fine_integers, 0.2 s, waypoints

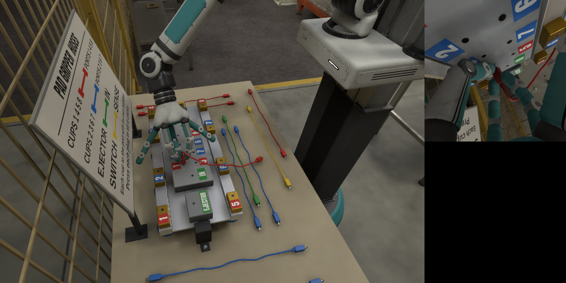R 652 247 118, -11 66 -74, -13 73 67, 15, tips 0 -14 147, 113 -37 129, 11 12 147, -11 11 147, -112 -37 129. Base. Camera 678 719 668, -16 -67 -73, -97 23 1
65219,24679,11839,2538,-28673,-11058,1503,0,-1442,14660,11253,-3673,12927,1120,1183,14712,-1087,1150,14690,-11243,-3675,12936,0,0,0

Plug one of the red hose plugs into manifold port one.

65176,24591,11279,2515,-28686,-11031,2241,0,-1401,14667,11260,-3669,12921,-2684,462,12506,2608,549,12593,-11267,-3686,12912,-17,-10,2
